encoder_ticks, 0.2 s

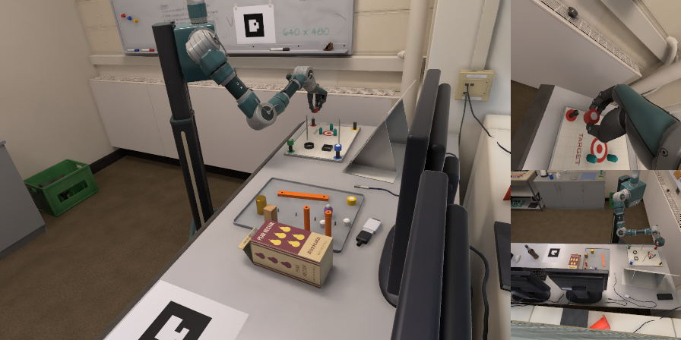R joints 32 12 -43 95 27 -73 6, 543 69 848, 0 -1 -100, 76 65 0, 22, tips 15 27 124, 24 64 125, 6 63 125, -10 42 56, -22 42 51. Torso joints 726. Base. Camera 174 -1490 1420, 2 87 -49, 99 -8 -10
2415,2185,1560,3128,2360,1214,2112,22,15,27,124,24,64,125,6,63,125,-10,42,56,-22,42,51,726,0,0,2048

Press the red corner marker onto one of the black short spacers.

2420,2171,1524,3082,2371,1265,2093,7,17,44,119,23,55,123,6,56,122,-10,42,56,-22,42,51,726,0,0,2048
